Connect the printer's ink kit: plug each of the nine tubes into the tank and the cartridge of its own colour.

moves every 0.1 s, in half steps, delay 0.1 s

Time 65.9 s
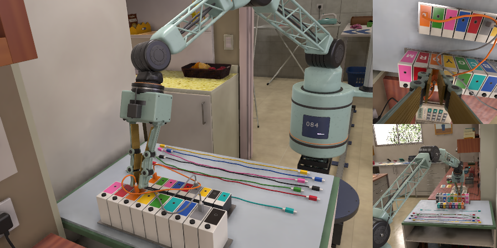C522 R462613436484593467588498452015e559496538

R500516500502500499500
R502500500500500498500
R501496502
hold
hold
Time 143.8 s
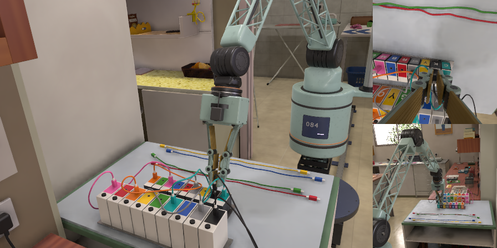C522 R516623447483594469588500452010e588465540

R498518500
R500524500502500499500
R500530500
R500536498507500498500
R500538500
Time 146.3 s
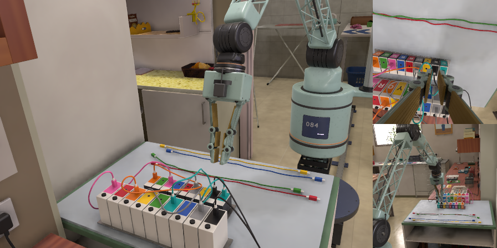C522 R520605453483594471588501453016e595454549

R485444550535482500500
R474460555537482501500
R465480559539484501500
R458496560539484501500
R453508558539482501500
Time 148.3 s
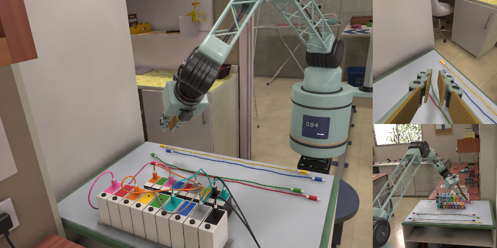C522 R479603508466568565593516532016e575488529

R465554541536480505500
R466558539536480505500
R467564535534482504500
R467568535530484503500
R471564534520488501500
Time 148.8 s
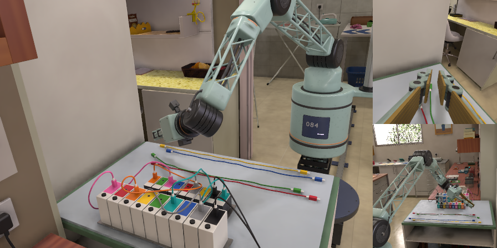C522 R469618519453543577586504551016e568505522

R474556529
R480544524
R485534517500498500500
R494516509
R497506503
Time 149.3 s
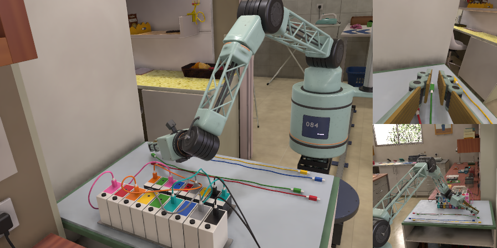C522 R463630526449536578584499555016e562517521

hold
hold
R500506500500500500505
R500512500
R500520500500498500500
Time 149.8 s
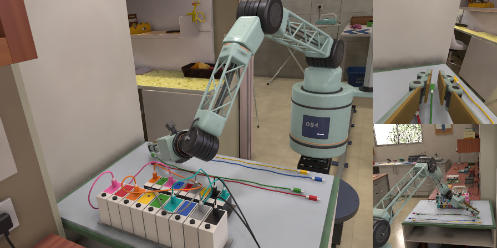C522 R462631526448536578583499556016e562517521

R500522500
R500522498
R499520498498498500500
R498516500
R500514502
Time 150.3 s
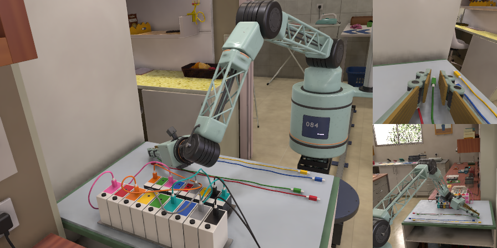C522 R462637526448536577583500556021e561521520

hold
hold
hold
R500500500500500500479
hold
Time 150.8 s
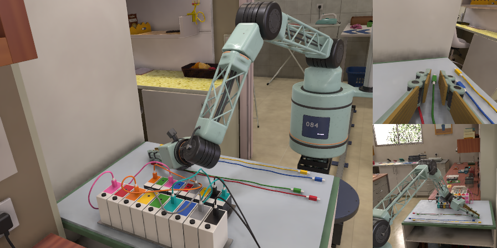C522 R462639526447536577582500557021e561521520

hold
hold
hold
hold
R500490500
R500474500
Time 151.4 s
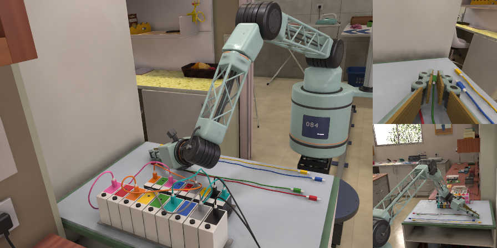C522 R462639526447536577582500557010e561522520

R500450500496502499500
R500430500492504500500
R500422498482510498500
R501430496474516498500
R501436494466520498500
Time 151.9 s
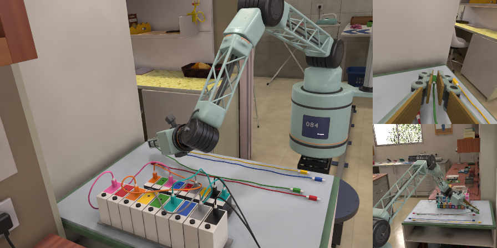C522 R462626526449541576584503555010e564509524

R502442490464520497500
R504444483464518497500
R506448475464520497500
R509452465464520497500
R510460459464518497500
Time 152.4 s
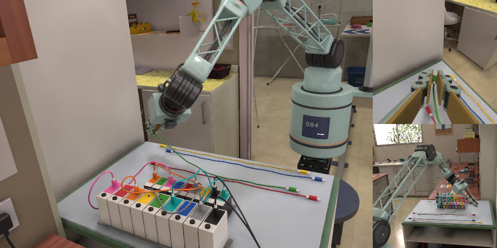C522 R463610523462564567592516537010e566491535

R511466455464518497500
R512470451463518499500
R513476448464520497500
R514482446464518497500
R514484444462518497500
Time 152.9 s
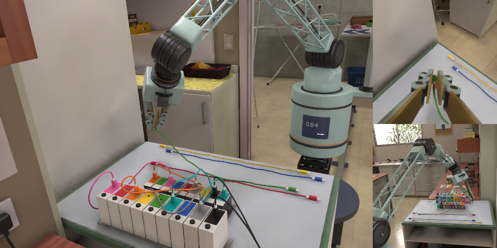C522 R467601511473583549596523514010e568481542

R516486444461518499500
R515482442461518499500
R514484444462518497500
R514484444460518496500
R514484444460518496500
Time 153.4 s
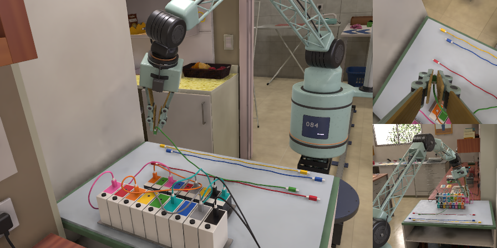C522 R470597497479594528597523493010e570474548

R514484444462518497500
R514488444461518499500
R514492444461518499500
R516502444459518498500
R514518446460518496500
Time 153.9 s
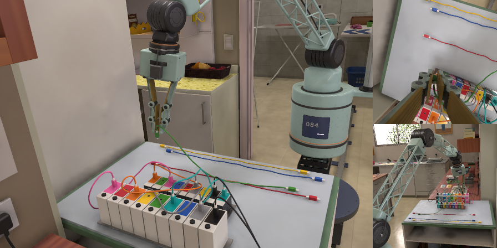C522 R474593481483599496594515468010e572466554

R512536451462518497500
R509558463466514498500
R507582479475510500500
R504592493484506500500
R502588499
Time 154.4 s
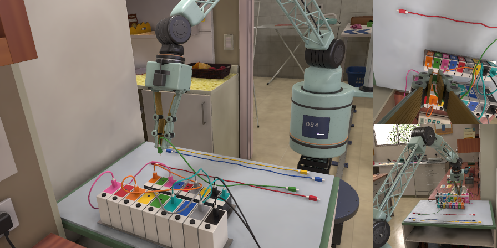C522 R477604470483594471588502453010e571465558

R501570502
R500554500
R500538498
R498522493
R496506493
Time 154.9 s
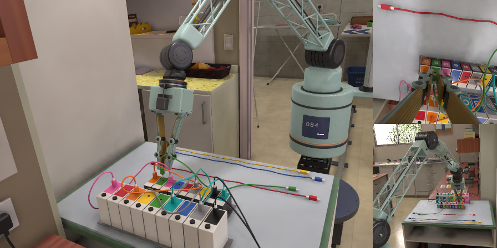C522 R477621469483593468588500452010e566471555

R497504495
hold
hold
R501504502498500500500
R503508505
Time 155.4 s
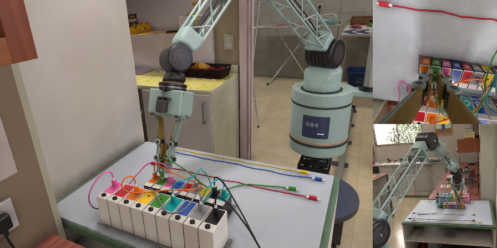C522 R476622468482593468588500452010e566473554

R503514505498500500500
R501516502
R500520500
R500524498
R499530498502500499500
